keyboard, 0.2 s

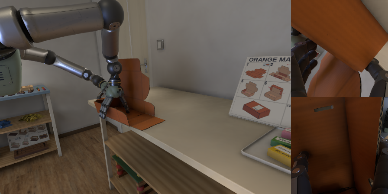R -181 300 903, -8 99 -6, -81 -10 -57, 126, tips 0 -73 146, 23 74 147, 0 74 147, -23 73 147. L -193 244 1064, 63 32 -70, 47 56 68, 90, tips 0 54 145, 23 -54 146, 0 -54 147, -23 -54 147. Base. Camera 326, -2 24 97, 100 7 0

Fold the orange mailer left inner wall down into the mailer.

R> thumb 0 -1 -1 middle 0 -1 0 L> a2 f5 s1 i4 q1 j1 x3
